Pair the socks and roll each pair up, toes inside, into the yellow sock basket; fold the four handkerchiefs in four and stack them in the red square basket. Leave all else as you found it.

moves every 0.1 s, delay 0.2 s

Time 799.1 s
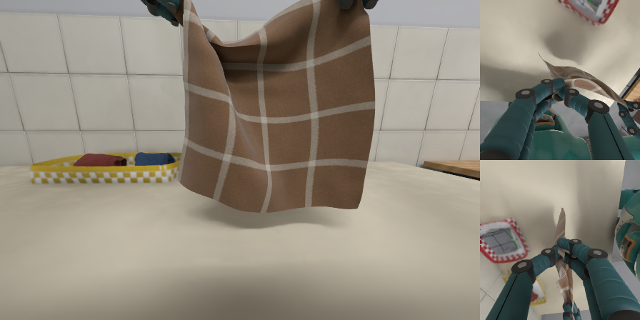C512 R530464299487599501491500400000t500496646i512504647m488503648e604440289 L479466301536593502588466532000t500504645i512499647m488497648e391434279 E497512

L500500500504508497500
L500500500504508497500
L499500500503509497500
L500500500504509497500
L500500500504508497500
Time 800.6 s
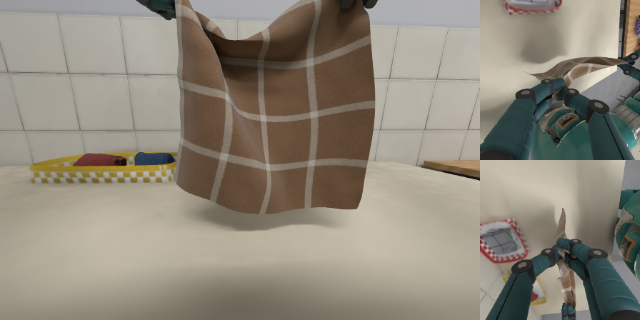C512 R530464299487599501491500400000t500496646i512504647m488503648e604440289 L479466301554584501582448476000t500504645i512499647m488496648e383442276 E497512

L499500500505507496500
L499501500505507496500
L499500500505508496500
L499500500507511495500
L499500500510513494500
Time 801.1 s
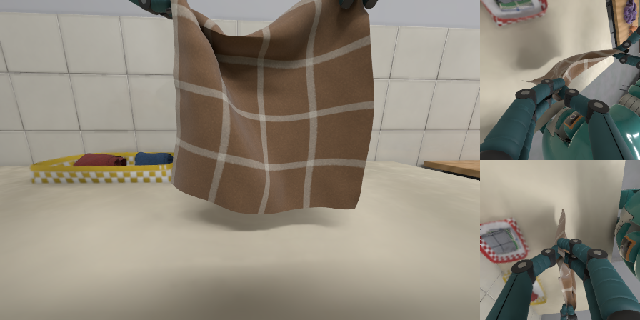C512 R530464299487599501491500400000t500496646i512504647m488503648e604440289 L479466301559581501574446460000t500504645i512499647m488496648e381445274 E497512

L498500500511514493500
L498500500511513492500
L498500501511513492500
L498500500511512493500e492508492
L498500500511512493500
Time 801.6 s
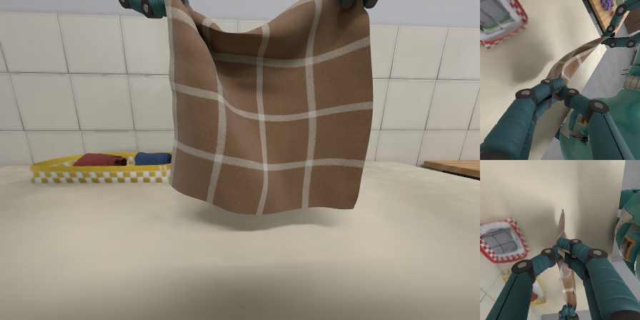C512 R530464299487599501491500400000t500496646i512504647m488503648e604440289 L479465301568573500556448436000t500504645i512499647m488496648e377450272 E497512

L498500500512512493500
L498501501512511493500
L498501500511510493500
L499500500511510493500
L498500500511509493500
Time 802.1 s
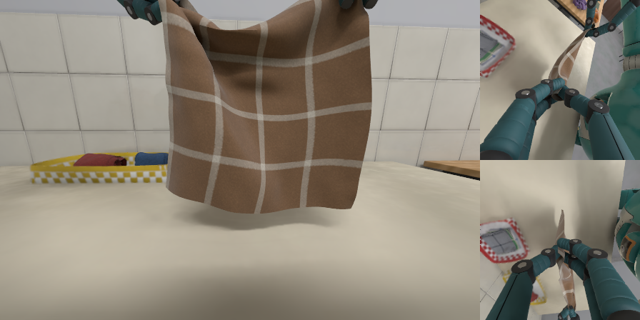C512 R530464299487599501491500400000t500496646i512504647m488503648e604440289 L478466301577564499533459415000t500504645i512499647m488496648e373456268 E497512

L498500500511508493500e494507492
L498500500511508493500
L498500501511507493500
L499501500510507494500
L499501500509506494500
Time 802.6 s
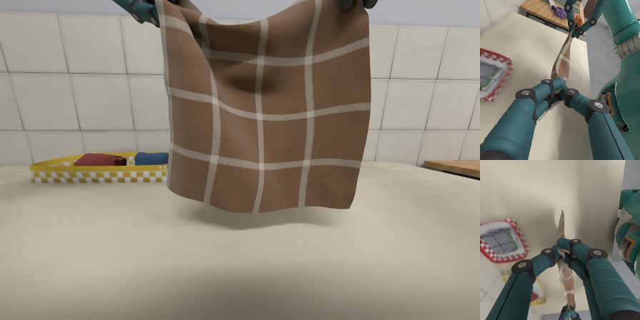C512 R530464299487599501491500400000t500496646i512504647m488503648e604440289 L477465301584554498514474404000t500504645i512499647m488496648e370460264 E497512

L499500500509506495500
L498500500509505495500
L498500500509505495500
L499500500508504495500
L499500501507504496500e498505497
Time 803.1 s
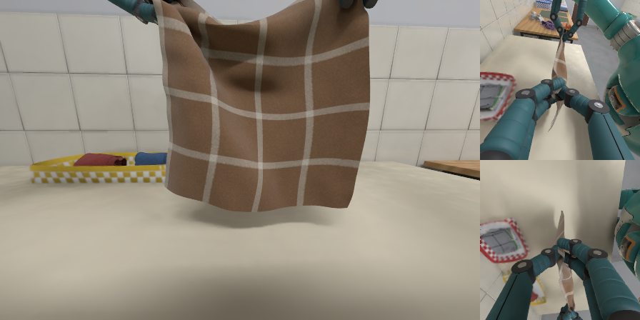C512 R530464299487599501491500400000t500496646i512504647m488503648e604440289 L477465301589546497501491400000t500504645i512499647m488496648e369465262 E497512

hold
hold
L500501500500500500500
hold
hold
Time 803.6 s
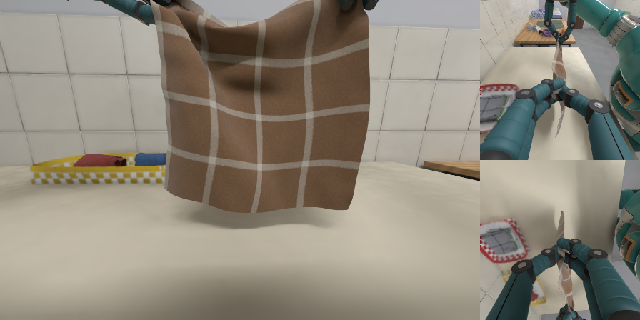C512 R530464299487599501491500400000t500496646i512504647m488503648e604440289 L476466301591541496495501400000t500504645i512499647m488496648e368468261 E497512

hold
R500504499 L499505498
R500508498 L498510496
R500509497 L497513495
R500509497 L497513496
R500509498 L497513496
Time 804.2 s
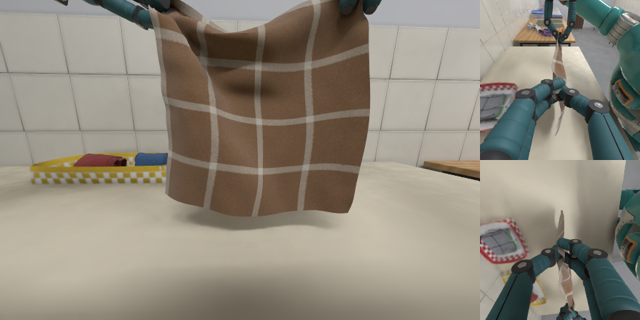C512 R530466298487599501491500400000t500496646i512504647m488503648e604441289 L476468300591541496495501400000t500504645i512499647m488496648e367469260 E497512

R500509498 L497513496
R500509498 L497513497
R500509500 L497512499
R500509503 L499510502
R500509506 L500510506
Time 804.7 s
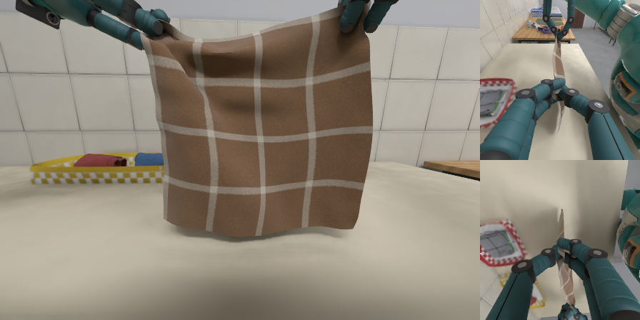C512 R530471297487599501490500400000t500496646i512504647m488503648e606443289 L474475298591541496495501400000t500504645i512499647m488496648e365471256 E497512

R501508508 L500509509
R500508509 L500508510
R500508510 L500508510
R500508510 L501508510
R501508510 L501508511
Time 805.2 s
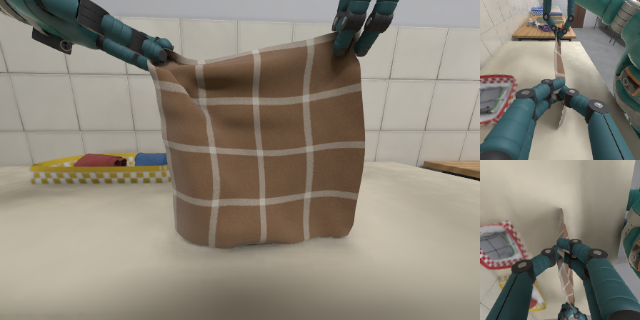C512 R530475300487599501491499400000t500496646i512504647m488503648e606446289 L474480302591541496495501400000t500504645i512499647m488496648e366474257 E497512

R501508509 L501507510
R500505506 L500505506
R500501502 Le500498500
hold
hold
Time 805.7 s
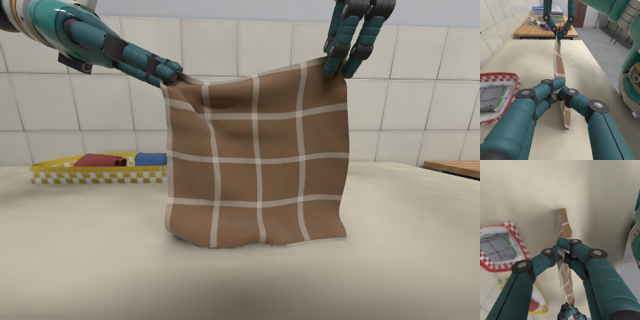C512 R530479305487599501491499400000t500496646i512504647m488503648e606448290 L474484306591541496495501400000t500504645i512499647m488496648e368478260 E497512

L500500500
hold
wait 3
R500500501 L500500501
R500500504 L500498505
R500500508 L500497509
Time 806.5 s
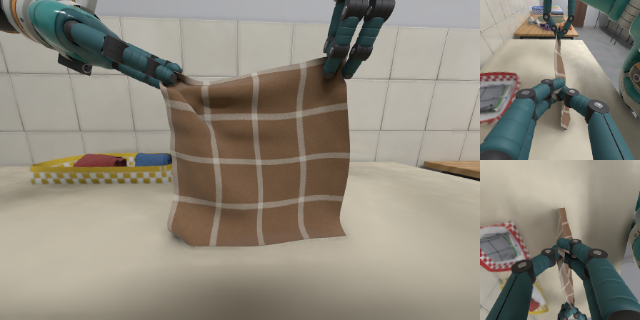C512 R530479305487599501491500400000t500496646i512504647m488503648e606448290 L474484306591541496495501400000t500504645i512499647m488496648e367477260 E497512

R500500510 L501496511
R500501510 L501497512
R501501509 L501497512
R501502510 L500499511
R500503511 L500501511
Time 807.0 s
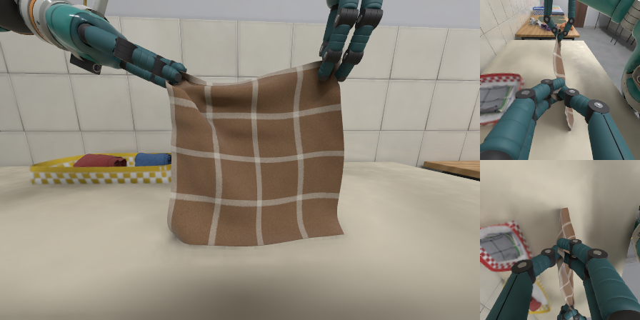C512 R530479309487599501491499400000t500496646i512504647m488503648e605449291 L474483311591541496495501400000t500504645i512499647m488496648e370478263 E497512

R500504511 L500504512
R501505511 L501506512
R501506511 L501507513
R500507511e499501501 L501507513
R500506511 L501507511
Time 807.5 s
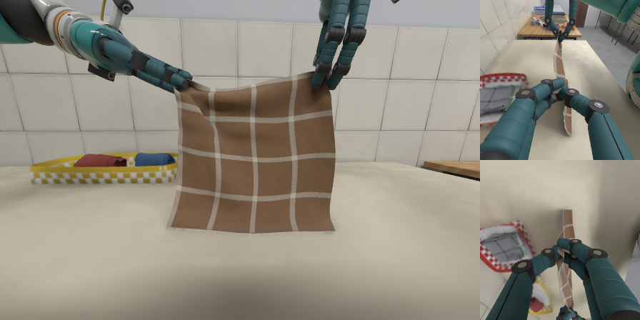C512 R530481314487599501491499400000t500496646i512504647m488503648e604451292 L474484317591541496495501400000t500504645i512499647m488496648e372480268 E497512

R500503507 L500504507
hold
hold
hold
hold
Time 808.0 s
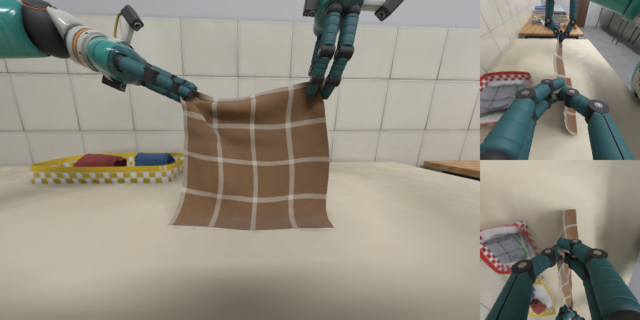C512 R530483319486599501491499400000t500496646i512504647m488503648e604451293 L475486322591541496495501400000t500504645i512499647m488496648e375482270 E497512

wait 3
R501506504 L500506504500500499500
R501512508 L500512508
R500515509 L501515509500500498500e503509502
R500514509 L501515509e503507502
R500514509 L500515509
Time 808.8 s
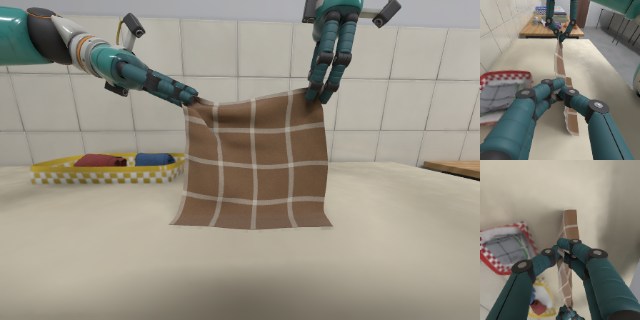C512 R531486320486599501491499400000t500496646i512504647m488503648e604453293 L474489323591541496495501400000t500504645i512499647m488496648e375484271 E497512

R501514509500500500500 L500514509501500499500
R501515509 L500515509500500498500
R500514509 L501515509
R500514509 L501514509500500499500
R501514509 L500514509500500499500
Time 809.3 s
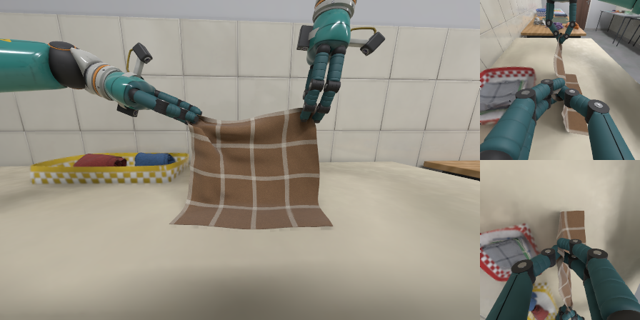C512 R531493325486599500491499400000t500496646i512504647m488503648e603457294 L475496328592538496495501400000t500504645i512499647m488496648e378489272 E497512

R501514509 L500514509500500499500
R500514508 L501515509500500499500
R500514506501500500500 L500515507501500499500
R500514503502500500500 L500514504502499499500
R500514498503500500500 L500513499503499499500
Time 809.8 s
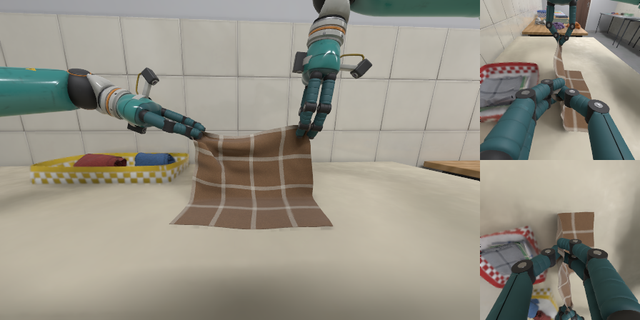C512 R531501330486599500491499400000t500496646i512504647m488503648e603461295 L475504333593536496495501400000t500504645i512499647m488496648e381494274 E497512

R500514493504500500500e507501495 L500513494504500499500
R500514488505500499500 L500513490505500499500
R499513486506500500500 L499513489506500500500
R499514486506500500500 L499513488506500500500
R500513486505500500500 L499512488506500500500
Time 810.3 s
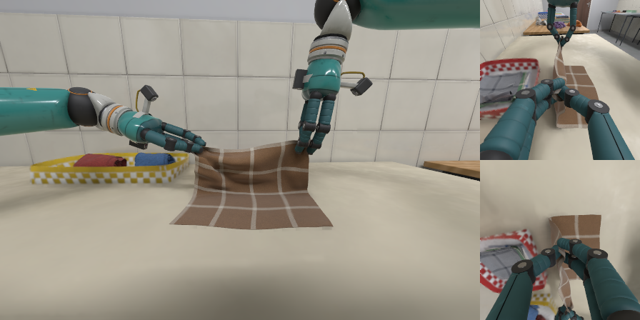C512 R531508328487599506491505401000t500496646i512504647m488503648e605463293 L475512332594534498496507400000t500504645i512499647m488496648e380499271 E497512

R500513488504500500500 L500512489504500500500
R500513490504500500500 L500512491503500501500
R500513490503500500500 L500512493503500501500e499509492
R499513490502500500500 L500511493503500501500e500511492
R499513491502500500500 L500512493502500501500
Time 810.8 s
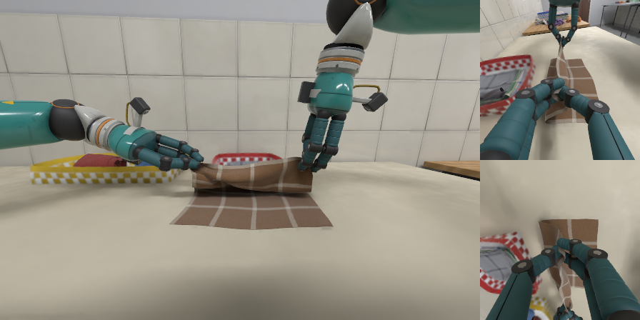C512 R531516322487598516491515402000t500496646i512504647m488503648e609465291 L475518326594535502496516401000t500504645i512499647m488496648e377502265 E497512

R500513492502500500500 L499511494502500501500
R500512492502500500500 L500511493503500501500
R500512492502500500500 L500510493e500509492
R500507495 L500507496
R500502498
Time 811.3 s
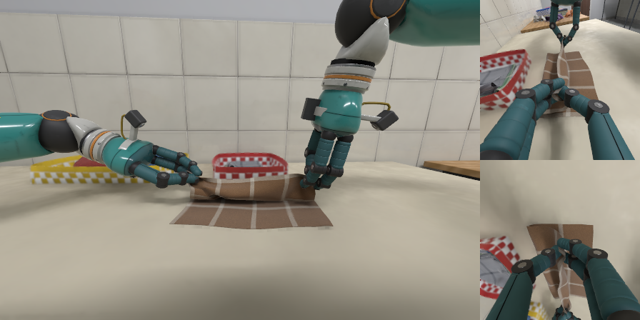C512 R530523317487597520491519402000t500496646i512504647m488503648e611468289 L475524322593537503495521402000t500504645i512499647m488496648e377506260 E497512

L500500500501500500500
hold
hold
R500504497 L500503498500500501500
R500507494 L499506495500500502500
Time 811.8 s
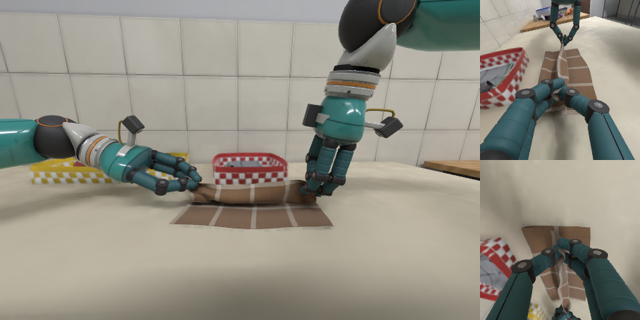C512 R530524316487597521491520402000t500496646i512504647m488503648e611469289 L475526321593537504495522403000t500504645i512499647m488496648e377508259 E497512

R500508492 L499507492
R499508492 L499507492500499501500
R499508493 L499508493500499502500
R500508493t500513493 L500507493t500488494i500511494
R500505496t500507495i500494496m500493495 Lt500494496i500505496m500507495
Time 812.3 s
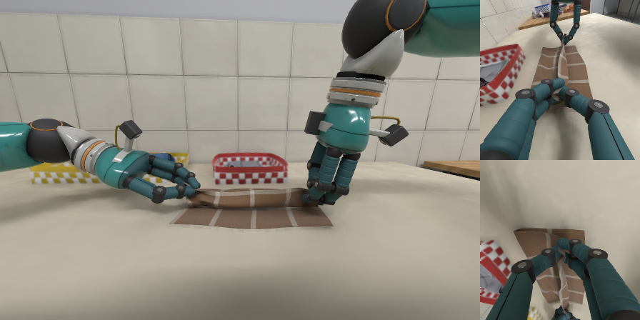C512 R530527313487597521491520402000t500496646i512504647m488503648e612471289 L474529318592539505496522403000t500504645i512499647m488496648e376508257 E497512

Rt500496499i500504499m500503498 Lt500504500i500494499m500497498
Rt500489500i500510500m500511499 L500500500t500512501i500487500m500490499
Rt500487501i500511501m500512500 Lt500514502i500486500m500489500
Rt500489501i500509501m500511500 Lt500512501i500489500m500490500
Rt500496500i500504500m500505500 Lt500504500i500495500m500496500
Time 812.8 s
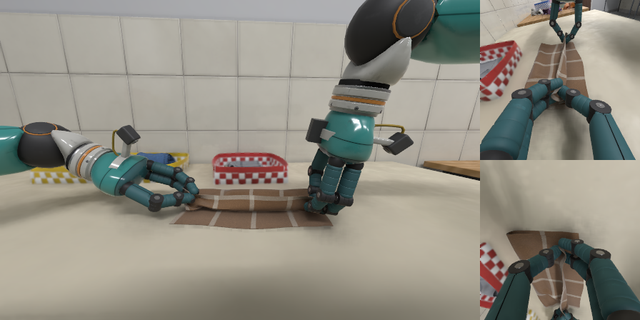C512 R530530311487597521491520402000t500492645i512507646m488506647e612472289 L474531317591540505496522403000t500507644i512494646m488493646e375508256 E497512

Rm500501500 Li500499500
R500500499 L500500499t500499500
R500500497499500500500 L499500496499500501500
R500501495498500500500 L499500494497500501500
R500501493497500500500 L499500492497500501500
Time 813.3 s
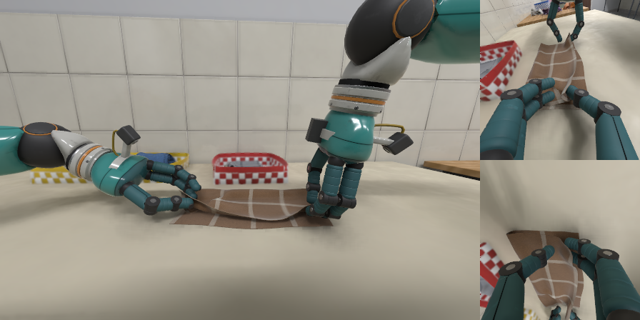C512 R530530311487597521491520402015t500483645i512515646m488516647e612472289 L474531317592540505495522403015t500517645i512484646m488485646e375508255 E497512

R500501493497500500500 L500501492497500501500
R500500493497500500500 L499501492497500501500
R500500493497500500500 L499500492497500501500
R499500493497500500500 L499500491497500501500
R499501493497500500500 L500500491497500501500
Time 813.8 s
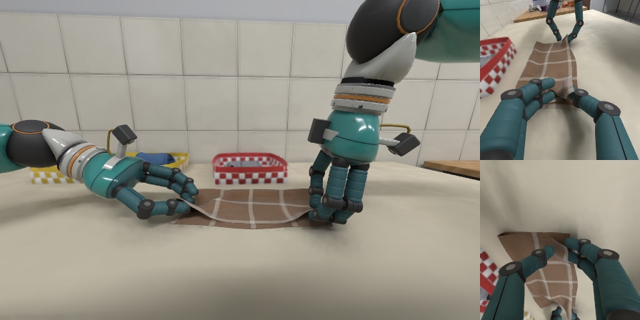C512 R530530307487598516491515402015t500483645i512515646m488515647e612472288 L474531313591542503495517402015t500516645i512485646m488485646e373507254 E497512

R500501493496500500500 L500501492496500500500
R500501494496500500500 L499501492497500500500
R500500494497500500500 L499500492497500501500
R500499493497500500500 L499498493497500501500
R500493495497500500500 L498492495497500502500
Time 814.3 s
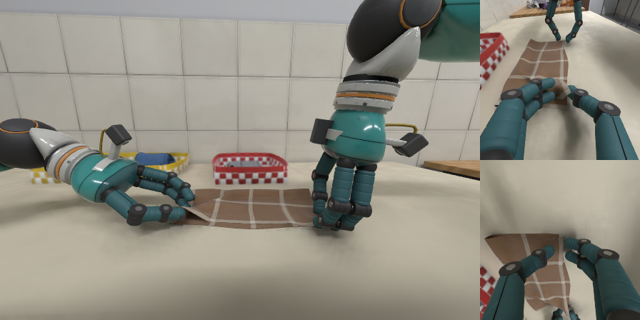C512 R530530304487599510491509401015t500483645i512515646m488515647e612472289 L473531308590543500495511401015t500516645i512485646m488485646e372505252 E497512

R500486497 L497485497497500502500
R500481498498500500500e501486500 L497480497498500502500
R500482499497501500500t500499500i500502500m500502500 L497480498498500503500t500502500i500498500m500498500
R500485501498504500500 L497484501495498505500
R500490502499507501500t500498500i500503500m500503500 L498488504491496506500t500503500i500497500m500497500
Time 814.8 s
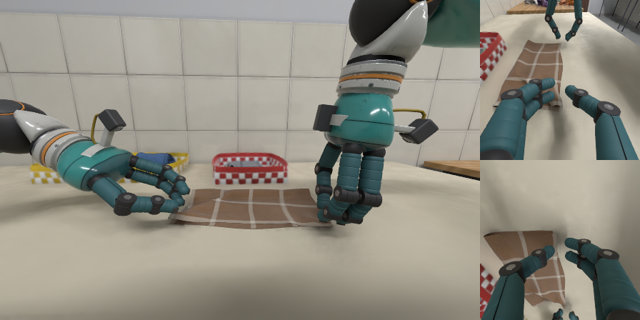C512 R530525301487599506491504401015t500483645i512515646m488515647e612469289 L472526305589546499495506400015t500516645i512485646m488485646e369500252 E497512

R501493502499508501500t500498500 L498491505490496506500
R501493502499508500500t500497500i500502500m500502500 L498493505492496506500t500502500i500498500m500498500
R501493503499507500500 L499493504493496506500
R500493503499507500500t500498500i500502500m500502500 L499493504492496505500t500501500i500498500m500498500
R501494502499508500500 L499493504492496505500t500501500i500499500
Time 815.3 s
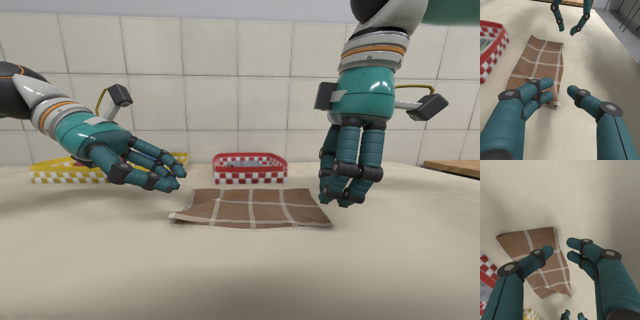C512 R530519302487599504479502402020t500481645i512518646m488518647e612465288 L471519307584555497502492400021t500520646i512482646m488482647e369491257 E497512

R501493502499508500500t500498500i500502500m500502500 L498492505492496506500t500502500i500498500m500498500
R501493502499507500500 L498492504492496507500
R501493502499507500500t500498500i500502500m500502500 L499492504492496506500t500502500i500498500m500498500
R501493502499508500500 L499493505492496505500
R501494503500508500500t500498500i500502500m500502500 L499493505492496505500t500502500i500498500m500498500e505489511
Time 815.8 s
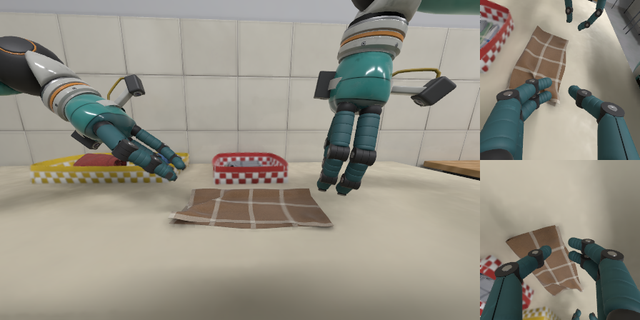C512 R531516303487599504466500406025t500478645i512520646m488520647e612464288 L470515309578563495511478403025t500522646i512480647m488480647e370486262 E497512

R500494503500507501500 L499493504492497506500
R501493502499507501500t500497500i500503500m500503500 L499493504492497506500t500503500i500497500m500497500
R501492502499508500500 L499492505491496506500i500497500
R501493503499508500500 L498491505491495507500
R500496502499505500500 L499495503494497505500
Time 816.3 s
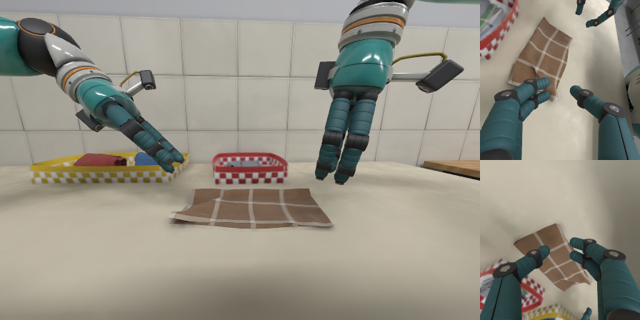C512 R531512304487599505453498412030t500476645i512523647m488523647e612462288 L469512311571569490520466408030t500524646i512477647m488477647e373481268 E497512

R500498500500502500500
L500500500
R500500500
Rt500499500i500501500m500501500 L500500500500499500500t500501500m500499500
R498501500500504500500 L503500503499497503500
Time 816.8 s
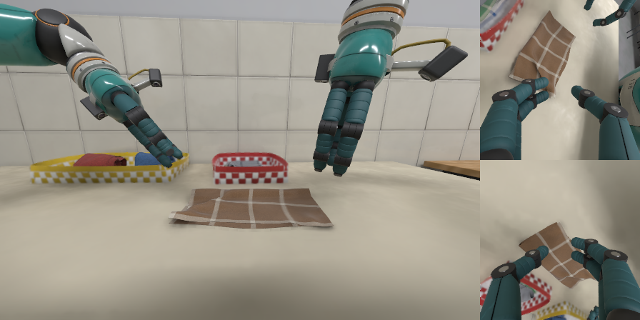C512 R531510305487599505446498416034t500474645i512525647m488525647e612461288 L469510313567573487527459413034t500526646i512475647m488475647e375479271 E497512

R495501500500507500500t500499500 L507501506498494505500t500501500i500499500
R493501500500508500500i500501500 L509501507497492507500t500501500m500499500
R493501500501509500500 L508501506497492507500
R493501500501509500500 L508501506497492507500
R493500500500509500500t500499500i500501500m500501500 L508501507496492507500t500501500i500499500m500499500
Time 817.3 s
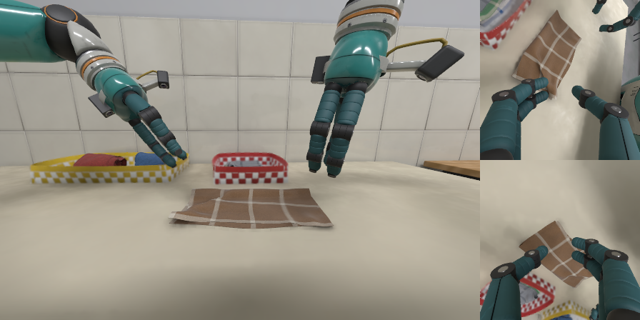C512 R530510305488599506440498420035t500473645i512526647m488526647e610461290 L471510315563577490536459416036t500527646i512474647m488474647e377477275 E497512

R493500501500509500500 L509500507496492507500
R493501501501509500500t500499500i500501500m500502500e494497505 L509501507497492507500t500501500i500499500m500499500
R493501500501508500500t500499500 L508501507497492507500
R493501499500508500500t500499500i500501500 L508501507497491507500t500501500i500499500m500499500
R493501500500509500500 L509501506497492507500
